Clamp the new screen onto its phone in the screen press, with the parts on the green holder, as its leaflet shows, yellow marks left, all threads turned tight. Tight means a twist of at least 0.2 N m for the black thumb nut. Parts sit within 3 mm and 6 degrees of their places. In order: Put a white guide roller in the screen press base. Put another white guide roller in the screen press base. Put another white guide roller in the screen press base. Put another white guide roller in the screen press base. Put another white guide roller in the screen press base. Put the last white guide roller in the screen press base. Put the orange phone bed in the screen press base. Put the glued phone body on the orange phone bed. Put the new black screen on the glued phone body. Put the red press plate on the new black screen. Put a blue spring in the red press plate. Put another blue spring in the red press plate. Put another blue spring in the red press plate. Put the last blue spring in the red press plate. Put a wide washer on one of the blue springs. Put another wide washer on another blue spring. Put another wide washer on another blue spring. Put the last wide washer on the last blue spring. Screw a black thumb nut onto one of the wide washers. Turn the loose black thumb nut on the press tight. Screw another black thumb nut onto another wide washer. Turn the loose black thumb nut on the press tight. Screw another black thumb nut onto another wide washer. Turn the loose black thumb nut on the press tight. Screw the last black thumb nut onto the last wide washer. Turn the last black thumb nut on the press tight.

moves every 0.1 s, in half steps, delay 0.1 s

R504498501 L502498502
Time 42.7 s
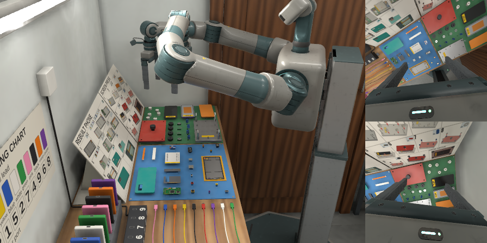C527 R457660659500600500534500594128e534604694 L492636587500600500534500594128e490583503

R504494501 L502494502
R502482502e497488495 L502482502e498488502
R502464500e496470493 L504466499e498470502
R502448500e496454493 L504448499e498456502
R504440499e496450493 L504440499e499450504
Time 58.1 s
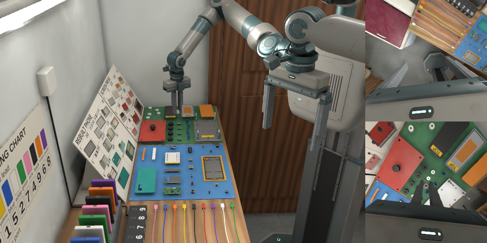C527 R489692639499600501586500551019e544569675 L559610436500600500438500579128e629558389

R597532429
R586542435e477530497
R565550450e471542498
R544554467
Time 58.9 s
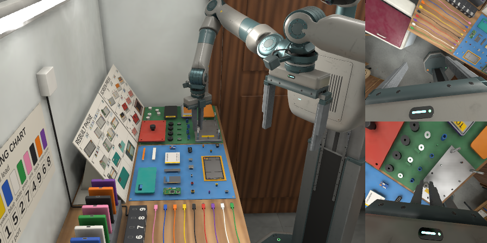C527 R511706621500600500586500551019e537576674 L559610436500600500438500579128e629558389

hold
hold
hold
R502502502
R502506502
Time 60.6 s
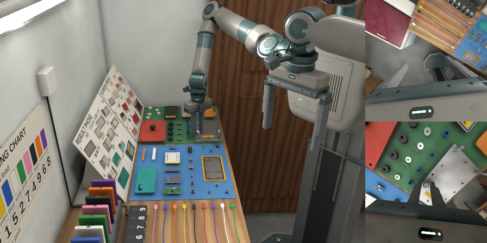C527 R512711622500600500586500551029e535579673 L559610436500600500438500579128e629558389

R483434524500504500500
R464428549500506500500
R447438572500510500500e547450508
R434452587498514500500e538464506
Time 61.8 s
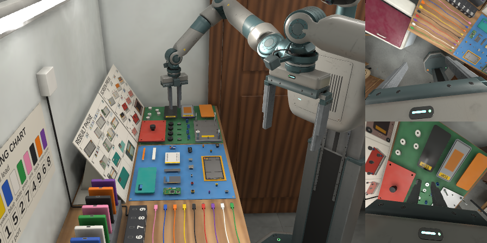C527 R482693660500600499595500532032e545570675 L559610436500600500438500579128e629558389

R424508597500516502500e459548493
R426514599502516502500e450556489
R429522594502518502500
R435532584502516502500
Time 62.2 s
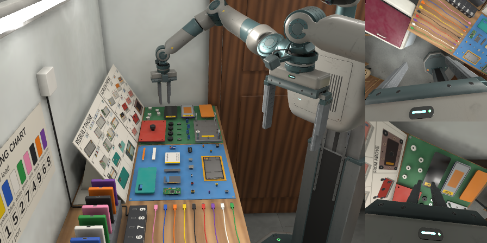C527 R468694678500600499598500522032e539578675 L559610436500600500438500579128e629558389

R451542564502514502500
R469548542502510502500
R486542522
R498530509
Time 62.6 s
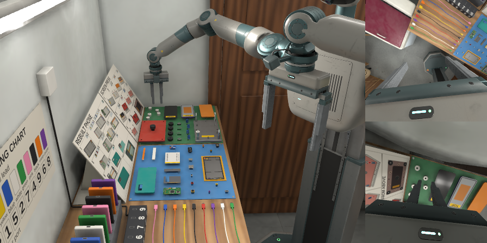C527 R458701690500600499599500513032e529589671 L559610436500600500438500579128e629558389

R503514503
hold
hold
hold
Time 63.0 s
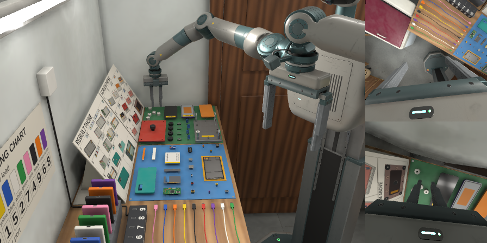C527 R458705692500600500599500512032e526591670 L559610436500600500438500579128e629558389

R493486489500498500500
R487474478500494500497
R481480471500490500500
R484498473500490500500
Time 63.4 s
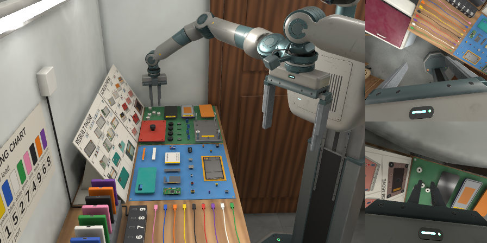C527 R456703689500600500599500515029e526591670 L559610436500600500438500579128e629558389

R489514480500492500500
R496518493
hold
hold
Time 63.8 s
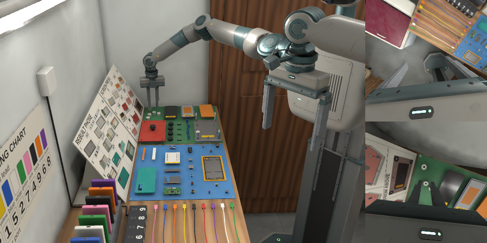C527 R454705686500600500598500519029e524592668 L559610436500600500438500579128e629558389

hold
hold
hold
R502516500
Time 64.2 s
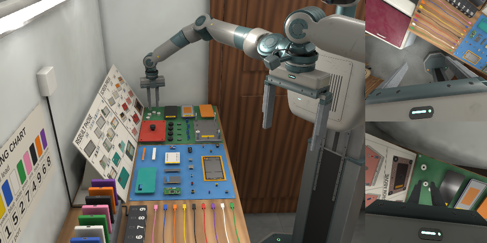C527 R454706687500600500598500519029e524593668 L559610436500600500438500579128e629558389

R502532500
R502538500
R502528502
R502516500
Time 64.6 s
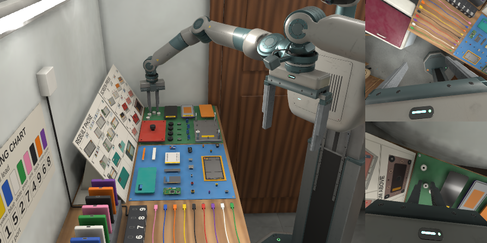C527 R454712687500600500598500519029e521596666 L559610436500600500438500579128e629558389

R504504499
hold
R504496501500500500471
hold
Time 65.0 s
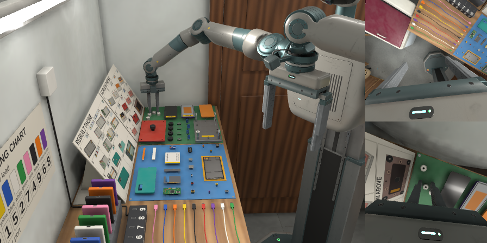C527 R454713687500600500598500519024e521596666 L559610436500600500438500579128e629558389

R502498500
hold
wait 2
R502476500
R504452499
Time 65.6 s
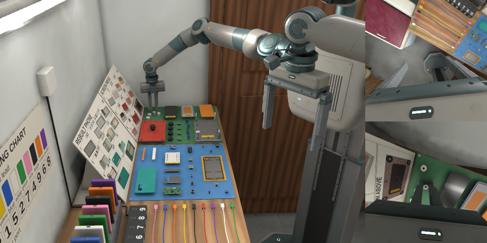C527 R454712687500600500598500519019e521596666 L559610436500600500438500579128e629558389

R511420495
R524406488
R553418473e568440536
R583444459
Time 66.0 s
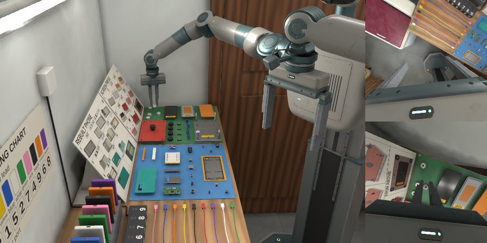C527 R456699685500600500598500519019e527589670 L559610436500600500438500579128e629558389

R603468448
R610480444
R612486442
R614488441e560444511
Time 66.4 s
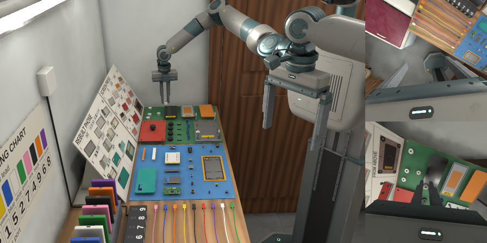C527 R473693676499600501598501519019e541577675 L559610436500600500438500579128e629558389

R614492441e557448508
R614494443e552452505
R614496443e545452500
R614498443e540454497
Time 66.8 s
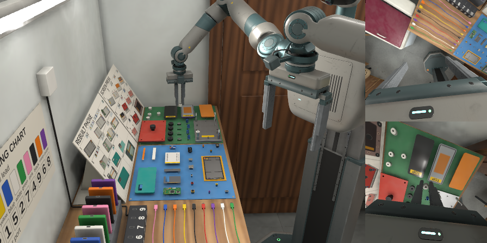C527 R493692666499600501598501519019e552566677 L559610436500600500438500579128e629558389

R614502441e534460494
R612506442e527466494
R612510442e524476497
R610516444e525490502
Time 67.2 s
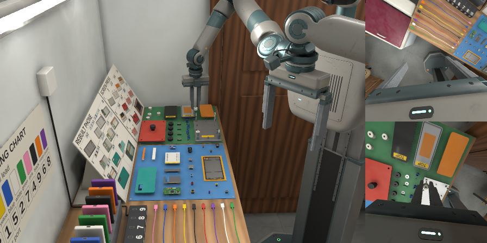C527 R512693655499600500598501519019e559558676 L559610436500600500438500579128e629558389

R605524447e523510509
R596534452e522530517
R574542463
R550546474
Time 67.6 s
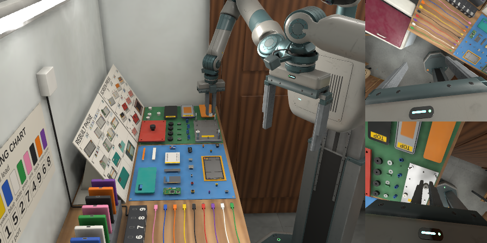C527 R530698646499600500598500519019e564558677 L559610436500600500438500579128e629558389

R526540486
R511530493
R504516499
hold
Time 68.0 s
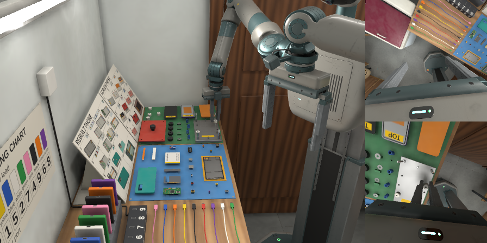C527 R534705643500600500598500519019e563566680 L559610436500600500438500579128e629558389

hold
hold
R504502501
R504506501
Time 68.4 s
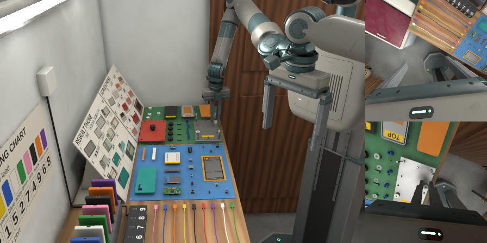C527 R534706643500600500598500519019e563567680 L559610436500600500438500579128e629558389

R504510501
R504514501
R504516501
R502514500
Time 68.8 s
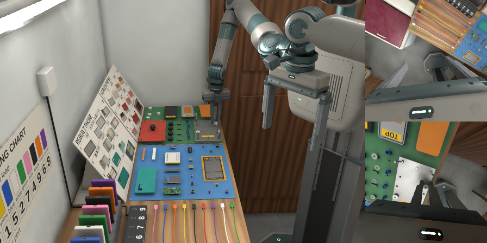C527 R535708644500600500598500519019e562569680 L559610436500600500438500579128e629558389

R502508500
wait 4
R504500501
hold
hold
hold
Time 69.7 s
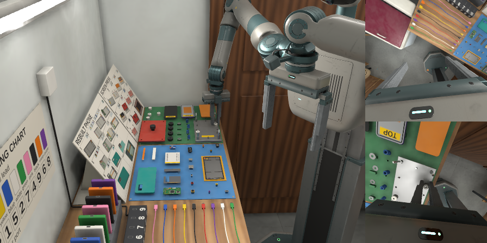C527 R535710644500600500598500519019e562570681 L559610436500600500438500579128e629558389

R504502499500500500511
hold
R502500500
hold
R502484500
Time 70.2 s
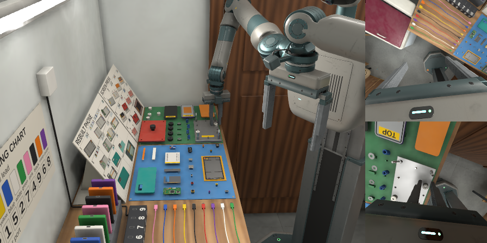C527 R535710644500600500598500519030e562571681 L559610436500600500438500579128e629558389

R502464500500502500500
R490438509500504500500
R468420522500506500500
R441420538500506500500e499420469
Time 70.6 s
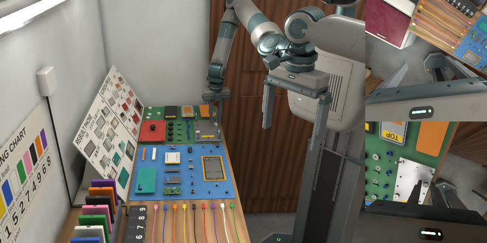C527 R534705644500600500598500518030e563566680 L559610436500600500438500579128e629558389

R415434552500506500500e483440471
R397454562500506502500e477470481
R390468568500506502500e473496492
R390478568500506502503e476520501
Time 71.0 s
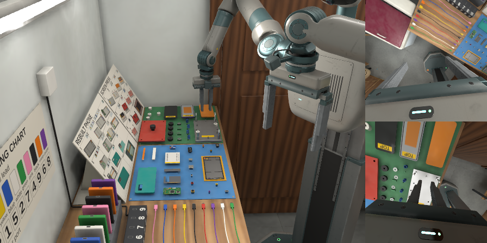C527 R521693653500600500599500514030e561554675 L559610436500600500438500579128e629558389

R390484568500508500500
R392488568500508500500
R390492568500506502500
R390498568500506502500
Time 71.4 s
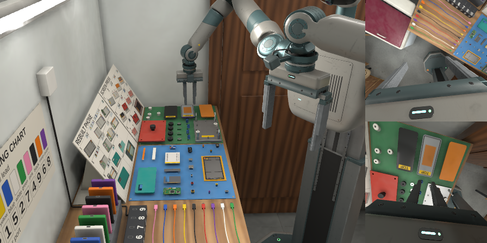C527 R501690665501600500600499510033e556559675 L559610436500600500438500579128e629558389

R391502570500506502500
R391506570502508502500
R391510570502506502500
R391514570502506502500
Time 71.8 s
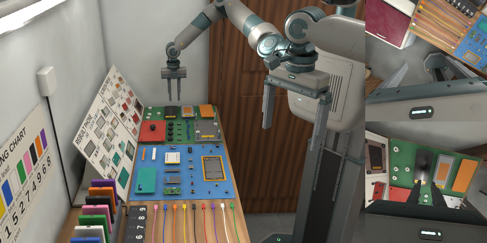C527 R481690678501600499600499506033e547569676 L559610436500600500438500579128e629558389

R391520570502506502500
R398526566502508502500
R407534560
R421542551502506502500
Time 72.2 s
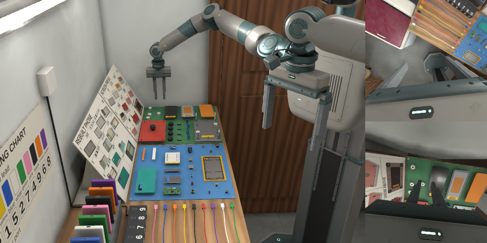C527 R461694691501600499600499502033e532584672 L559610436500600500438500579128e629558389

R441550538
R463550527504504501500
R485540516
R498526509
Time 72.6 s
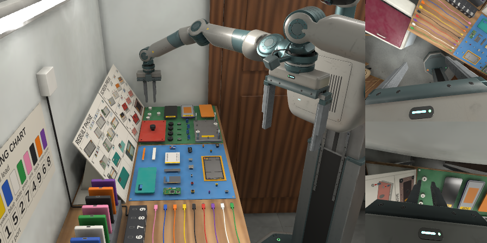C527 R449702698501600498600499499033e518599664 L559610436500600500438500579128e629558389

hold
hold
hold
R502498500500500502500
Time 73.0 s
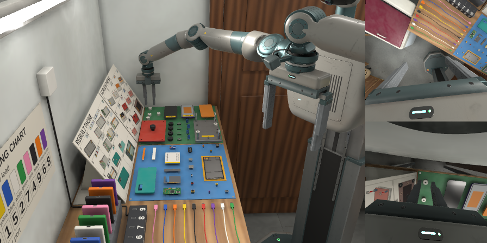C527 R448706699501600500600499498033e516602662 L559610436500600500438500579128e629558389

hold
R504498499
hold
hold
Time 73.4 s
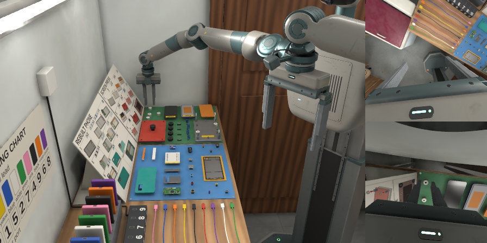C527 R448706699500600500600500498033e516602662 L559610436500600500438500579128e629558389

R502514498
R501530496
R501536496
R502528500
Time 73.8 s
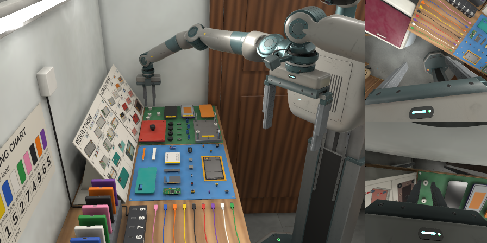C527 R448708699500600500600500498033e515603661 L559610436500600500438500579128e629558389

R502514500
hold
hold
R504496499500500500467
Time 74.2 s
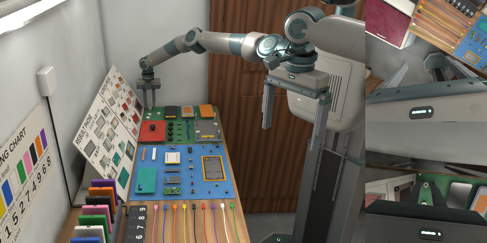C527 R448712699500600500600500498033e513606660 L559610436500600500438500579128e629558389

hold
hold
hold
hold
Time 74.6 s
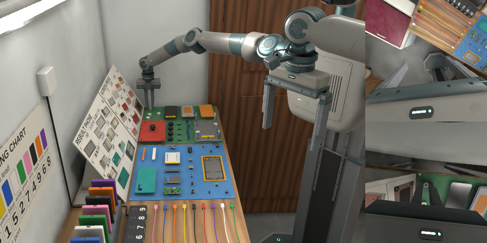C527 R448712699500600500600500498019e513606660 L559610436500600500438500579128e629558389

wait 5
R504474499
R505448497500502500500
R511416493500504500500
R524402486500506500500
R550410474e578420554
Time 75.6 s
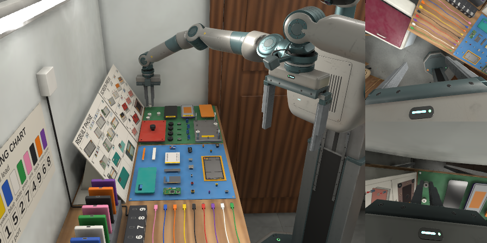C527 R448705698500600500600500497019e517601663 L559610436500600500438500579128e629558389

R575430458498504500500e591418555
R594450446498504500500e595418550
R605460439498504498500
R609466436498506498500
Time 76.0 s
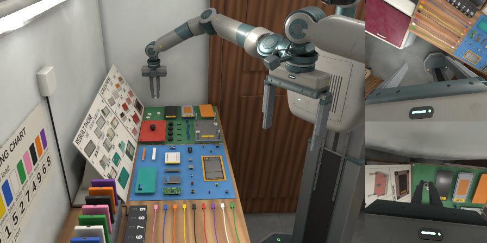C527 R459692692499600501600501494019e533585673 L559610436500600500438500579128e629558389

R611470436
R612474435498506498500
R614480435e572436508
R614486435498506498500
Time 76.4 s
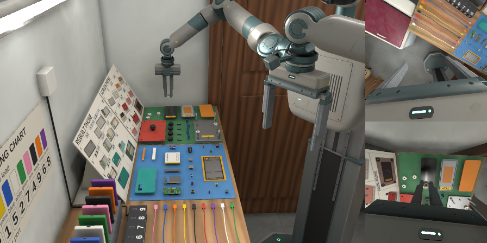C527 R480686679499600501600501491019e551567677 L559610436500600500438500579128e629558389

R614490435498506498500
R614498435498506498500
R614504435
R615518437498504498500e531464493
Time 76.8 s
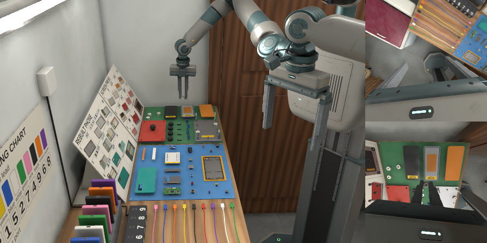C527 R497684669499600501599501488019e559558676 L559610436500600500438500579128e629558389

R609530438498506498500e520478496
R596550445498506498500e498500500
R580566455498506498500e480522504
R556574469e472542511
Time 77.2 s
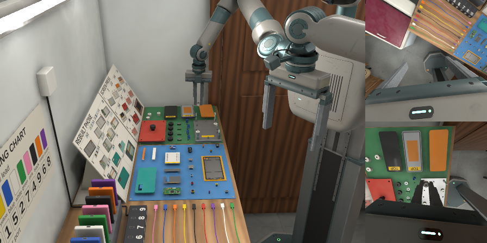C527 R516690658499600501599501485019e563553675 L559610436500600500438500579128e629558389

R532570480
R516554490500502500500
R507538496
R504520499
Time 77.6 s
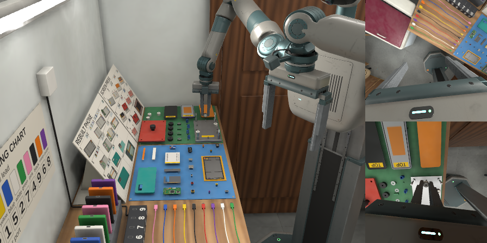C527 R523702653500600499599500483019e558561677 L559610436500600500438500579128e629558389

hold
hold
hold
hold
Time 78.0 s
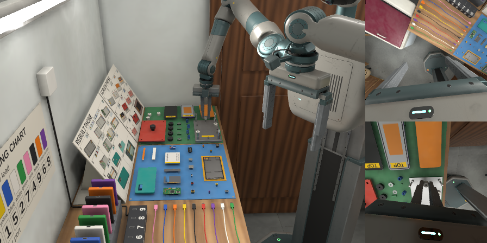C527 R523705653500600500599500483019e557563677 L559610436500600500438500579128e629558389

hold
R502498502
hold
R502498502
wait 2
R502502500
R502506500
R502512500
R502514502
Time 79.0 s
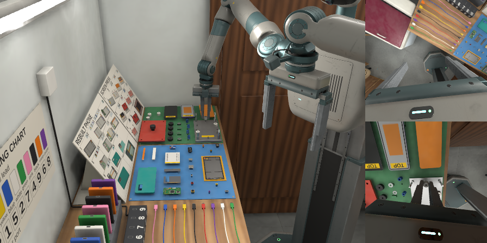C527 R523706653500600500599500483019e557564677 L559610436500600500438500579128e629558389

R502516502
R502514500
R502510500
R502504500502500500500
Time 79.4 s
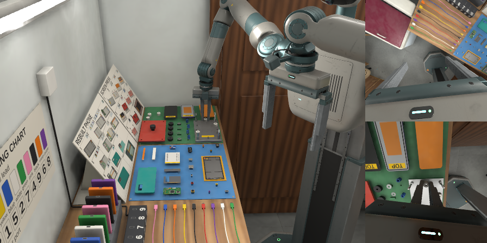C527 R523709654500600500599500483019e555566678 L559610436500600500438500579128e629558389

hold
hold
hold
R502500500500500500511
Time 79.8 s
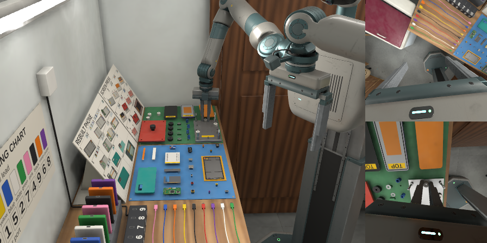C527 R523709654500600500598500483019e554567678 L559610436500600500438500579128e629558389

hold
hold
hold
hold
hold
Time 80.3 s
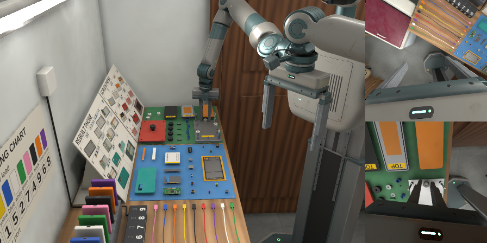C527 R523710654500600500598500483030e554567678 L559610436500600500438500579128e629558389

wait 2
R504490499e500492500 L502492500e498492500
R504478499e500480500 L504480499e498480500
R504462501e500464500 L504462499e498464500
R502448502e500452500 L504448501e498454500
